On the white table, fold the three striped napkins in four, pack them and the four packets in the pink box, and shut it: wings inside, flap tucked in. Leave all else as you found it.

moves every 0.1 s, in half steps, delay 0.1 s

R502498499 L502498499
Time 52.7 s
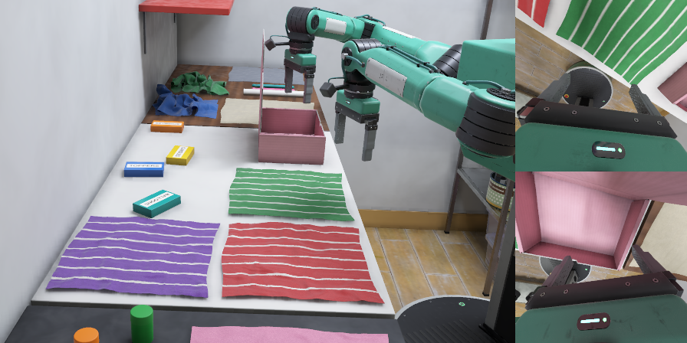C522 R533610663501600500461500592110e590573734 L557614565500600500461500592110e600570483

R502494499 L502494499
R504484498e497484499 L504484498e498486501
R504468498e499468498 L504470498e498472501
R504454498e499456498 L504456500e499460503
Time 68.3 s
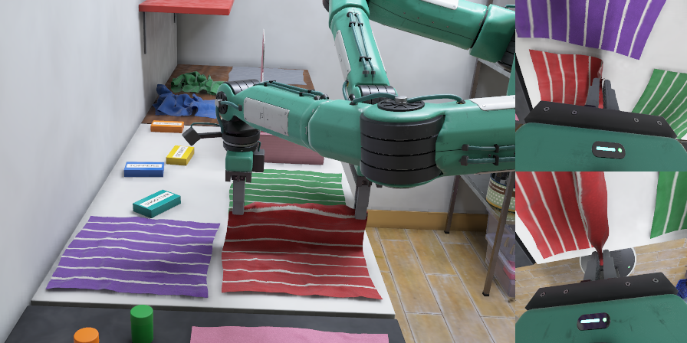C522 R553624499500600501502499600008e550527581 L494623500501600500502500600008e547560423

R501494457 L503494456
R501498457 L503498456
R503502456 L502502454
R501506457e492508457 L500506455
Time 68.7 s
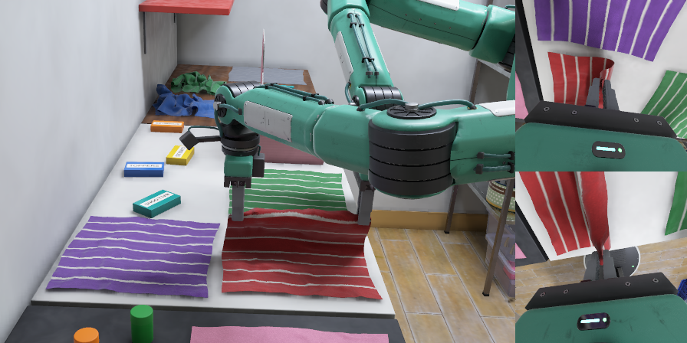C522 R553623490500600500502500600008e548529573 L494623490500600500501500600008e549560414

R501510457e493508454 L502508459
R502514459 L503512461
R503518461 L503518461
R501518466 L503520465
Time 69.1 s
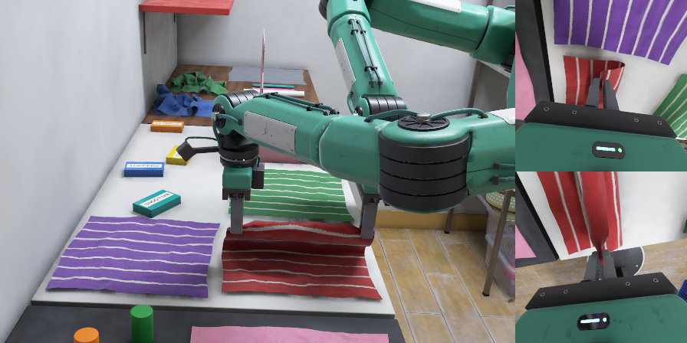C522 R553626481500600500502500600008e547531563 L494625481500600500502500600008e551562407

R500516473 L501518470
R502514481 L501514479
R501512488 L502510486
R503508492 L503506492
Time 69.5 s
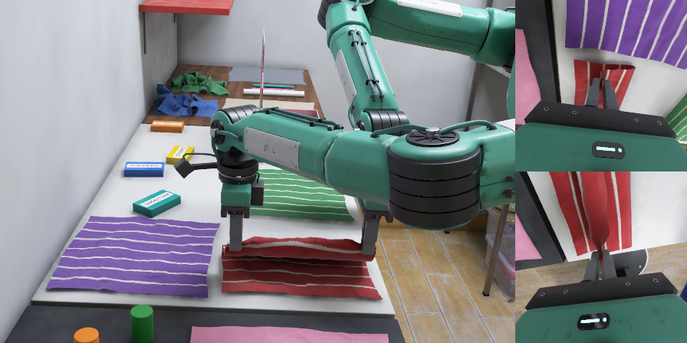C522 R553629476500600500502500600008e546534559 L494629476501600500502500600008e552563404

hold
hold
hold
hold
hold
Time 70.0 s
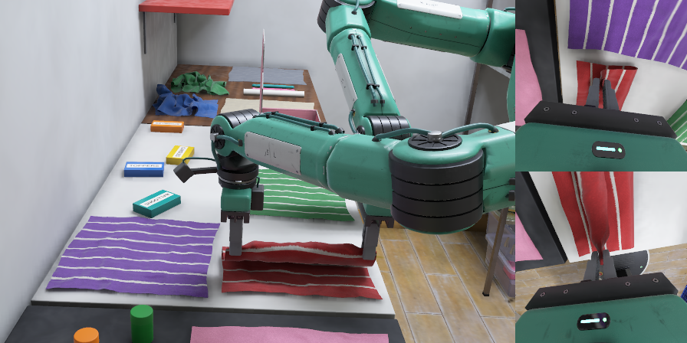C522 R553630474500600500502500600008e546535558 L494630474501600500501500600008e552564403

R502498504 L502498504
hold
hold
hold
R502502499504500500500 L502502499504498500500e501500497
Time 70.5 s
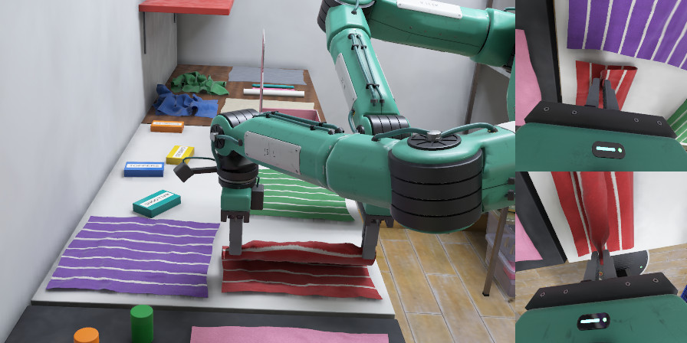C522 R553630475500600500502500600008e546534558 L494630475501600500501500600008e552564403

R502506495511500499500 L503506496512498501500
R502512490518498500500 L503510492518500500497
R503514488521498501500 L501514488521500501497
R503516488522500500500 L501514488522500500497
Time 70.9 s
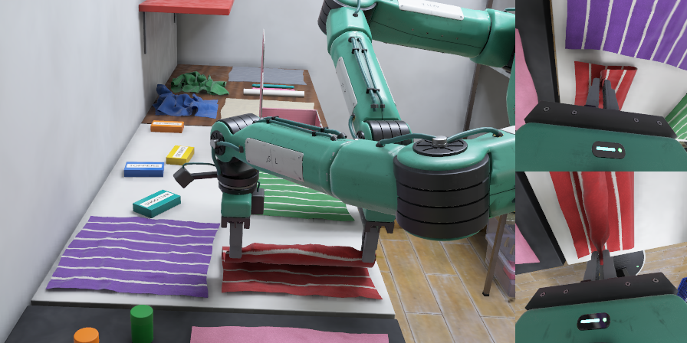C522 R553632474500600508501492600008e546535552 L494632474501600508501492600008e554565399

R504516489522500500500 L502514490524500499497
R504514489522500500500e510510437 L503514492524500499497
R502514490522500500500 L502514490522500500497
R502514490522500500500 L502512490523500502497
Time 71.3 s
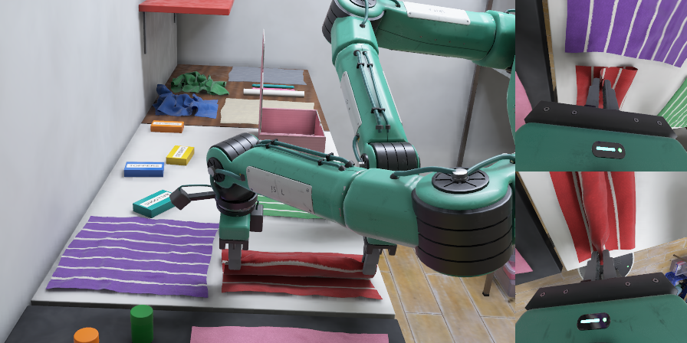C522 R553636471500596526501474596008e548538536 L493635471501596527501473596008e559572390

R502514490522500500500e511536446 L502514490522500500497
R503510492518500500500e508544461 L503510492518500500500
R502508495513500500500e506536475 L502506495513500500497
Re503520488
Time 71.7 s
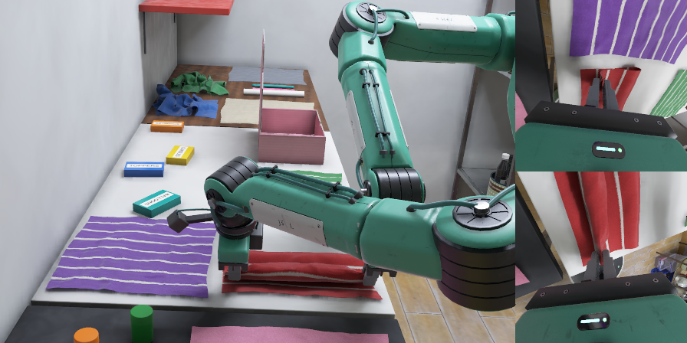C522 R553639468501592540501460592008e550543528 L494638469501592540501460592008e563577386

hold
hold
hold
R503498501500500500518 L501500502500500500518
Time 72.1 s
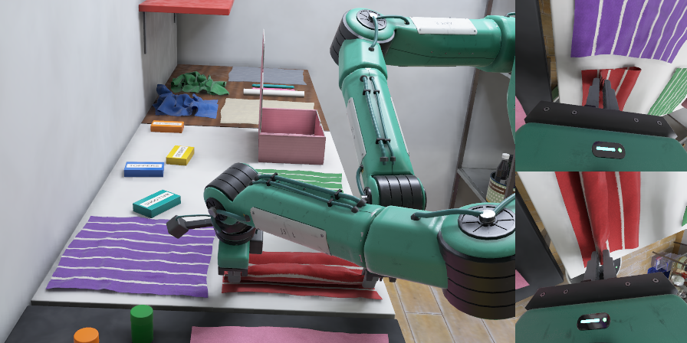C522 R553639468501591542501458591008e550545527 L494639469501591542501458591008e563578385

hold
L503498501
hold
hold
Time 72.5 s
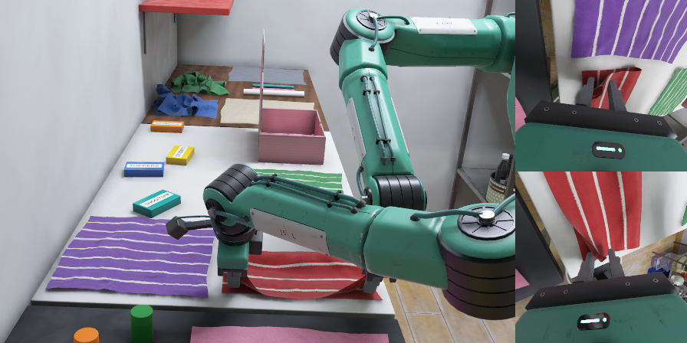C522 R553639468501591542501458591026e550545527 L494639469501590543501457590026e563578385

hold
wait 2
R500494491500500500514e500520496 L503492492500500500514
R500488478e500532496 L502486481
R501482466 L501478466
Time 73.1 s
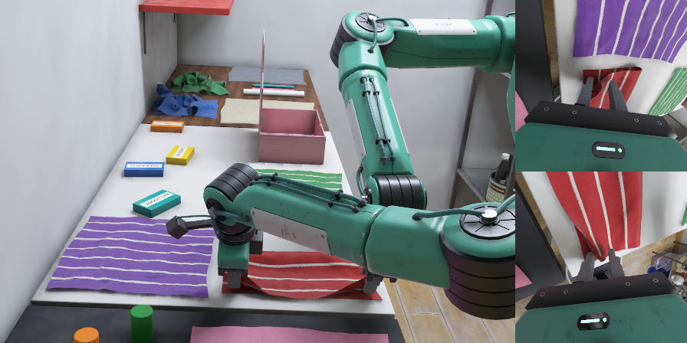C522 R553638466501591542501458591026e550546527 L494638467501590543501457590039e564577385

R503474461498498501500 L501472457498502501500
R498466474495488498500 L500464464496512506500
R495464498488478495500 L501462479496524511500
R491464518486472494500 L500462491495530512500e493476499
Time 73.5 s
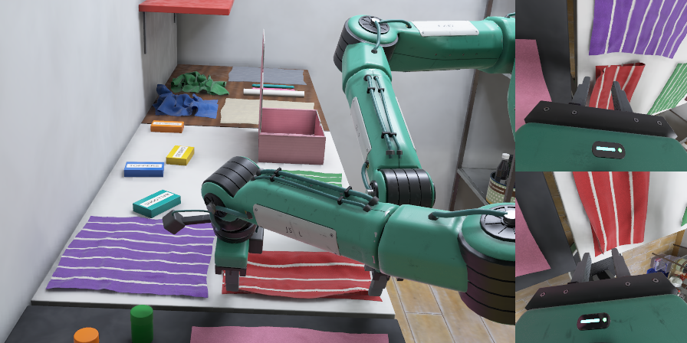C522 R552633460500592540495460591040e551548524 L493632459501591541508459591040e566575380

R487464528486470494500 L500466491495532512500
R485466534485470492500 L500466491495532512500
R482466540485470492500 L500468491495532513500
R478468546485470492500 L499470494494534514500
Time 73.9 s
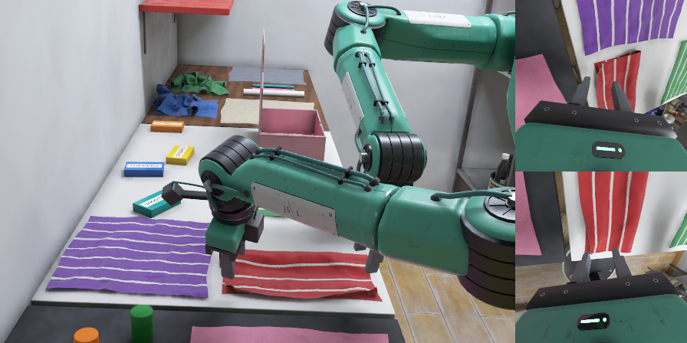C522 R548625467497596527470473591040e547541540 L493624457502593537536465586040e565569379

R476472547485472492500e490482580 L500474496493534512500
R475476545485472492500 L501478497495532512500
R475480544486470494500 L501482497495532513500
R475486539486470494500 L501486497495532513500
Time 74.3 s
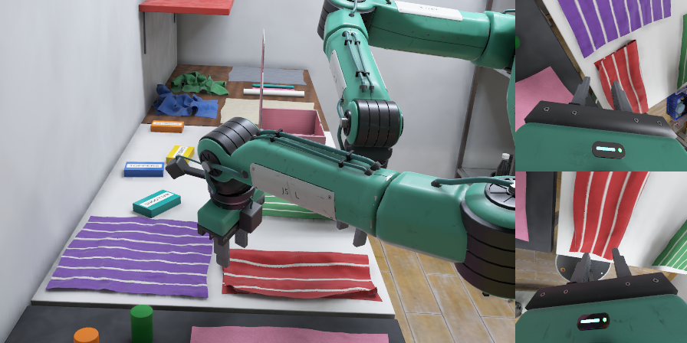C522 R543620475498599517451484586040e546538553 L493620456501594534556472578040e564567379

R473490536488470493500 L499490498495532512500
R468494529488468495500 L501494502496530511500e493490508
R466498526488468499500 L503498501495530509500
R462500523490468503500 L503498501495530509500
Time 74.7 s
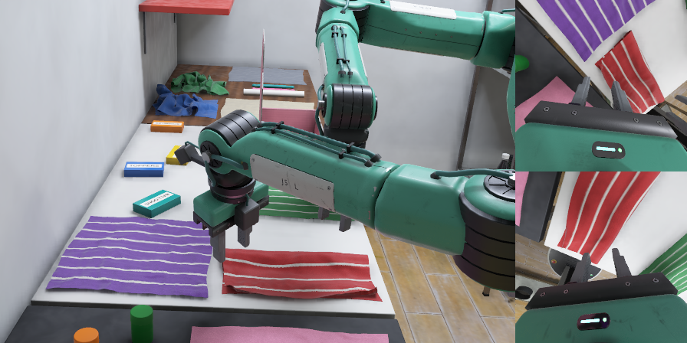C522 R536619482499600506430495571040e546540569 L492619455501595530577480560040e564565379

R458500523490466503500 L502498504495528509500
R452500521490466503500 L503498505497528508500
R448500521488466503500 L504500507496530506500
R445500520488466503500e503514525 L502502508495530507500
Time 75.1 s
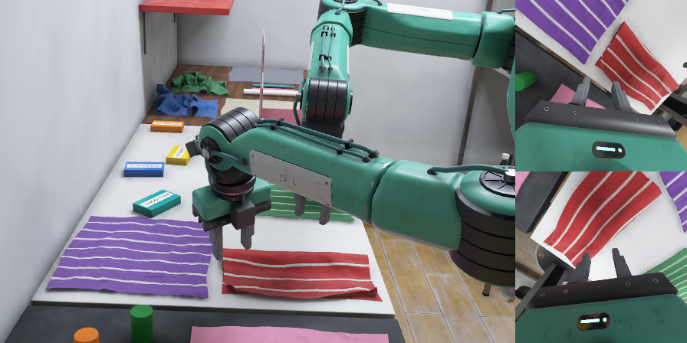C522 R527619486497600499416498554040e546542575 L492619456501596527588486545040e563565380

R441500520490466503500e503512521 L502502508495528509500
R437502517490468503500 L502502508497528508500
R436504515490468503500 L502504508497528508500
R434506515488466503500 L503504510495528509500
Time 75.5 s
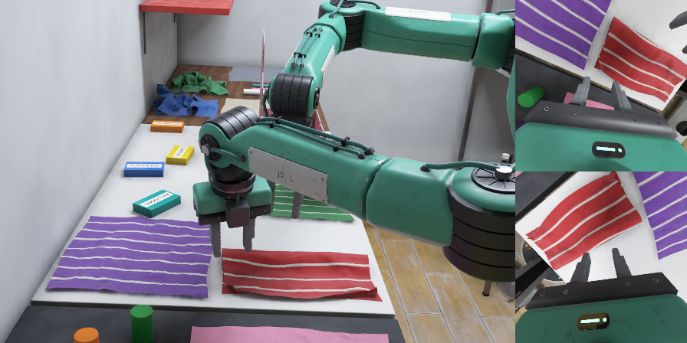C522 R513620490497599490405501532040e547545581 L492620457501597524597492525040e562565382

R431508514488466503500 L503506512495528509500
R439508512491472504500 L503506512496526506500
R448506508493476504500e497516486 L503506510497522504500
R461504506495482503500 L502504508497516504500
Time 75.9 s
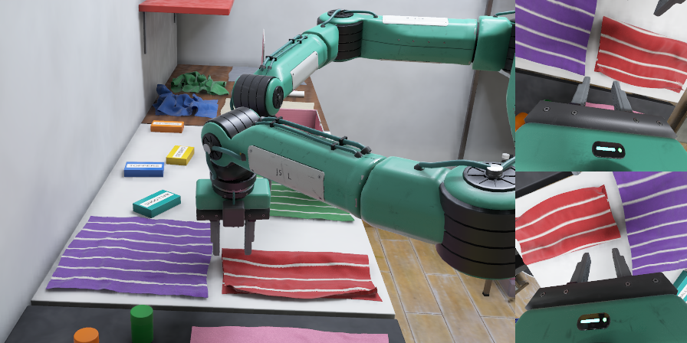C522 R499622492499598482400501509040e548551582 L492621459501598521600498505040e561565384

R473502504496488502500 L501502506498510505500
R489502501498494501500 L502502504499504503500
R497498499
hold
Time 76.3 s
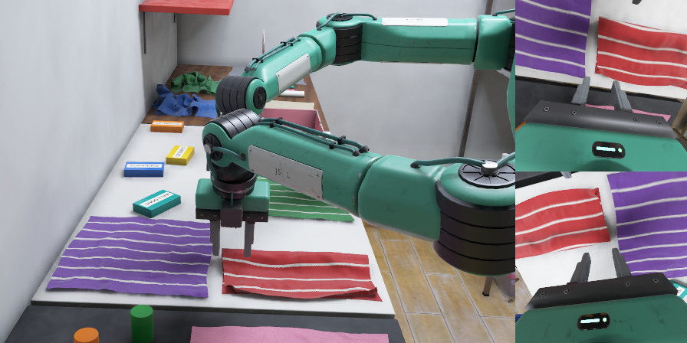C522 R494623493500598479400500501040e547553580 L492622460500598520600500499040e560565385

hold
R501508493499500498504 L504508507502500499504
R499520485498498496500 L505520515503502496500
R500536478496498493500 L505538520505502491500
R501548475494500492500 L506548522506500490500
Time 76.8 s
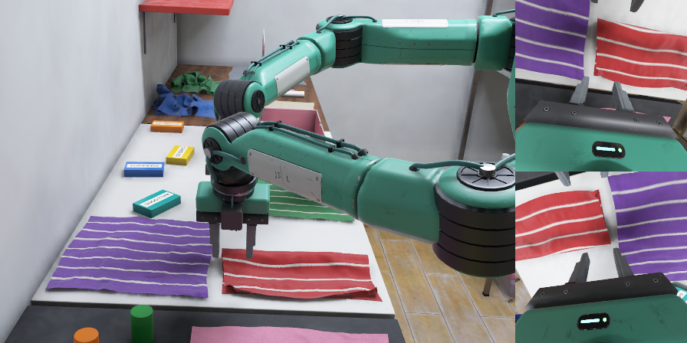C522 R494625491501598479400502501044e547555578 L493625462501598521600499498044e560567386

R502556481495500494500 L506554517505500493500
R505556491498500496500 L505552511503500496500
R504544498499500498500 L503540505501500497500e494518516
R503532501e501520488 L504528503
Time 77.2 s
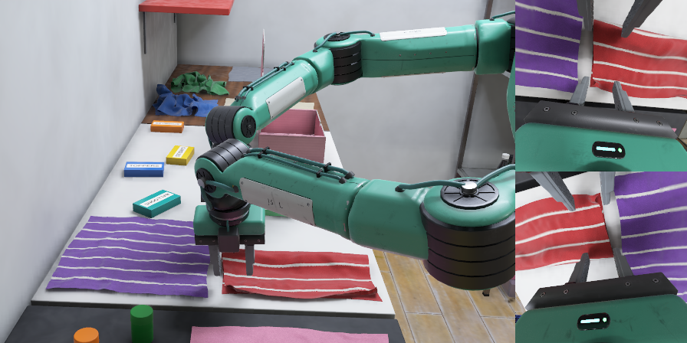C522 R494636487506597476400507500044e547563572 L493636465507597525600493498044e559573390

R503516501e500508491 L501512502
Re497500490
hold
hold
